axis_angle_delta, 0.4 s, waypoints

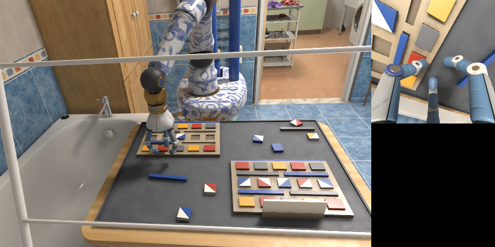R 516 -103 56, -2 1 -100, 100 -4 -2, 38, tips 0 -21 147, 26 15 147, -26 15 147. Base. Camera 1231 100 593, -84 -14 -52, -12 99 -8

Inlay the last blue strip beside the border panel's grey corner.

position: 10.6 3.6 -0.4; rotation: -0.18 -0.45 -0.88 3.0; gripper: 3.8; thumb: 0.0 0.1 0.0; index: 0.0 0.0 0.0; middle: 0.0 0.0 0.0
base: 0.0 0.0 0.0
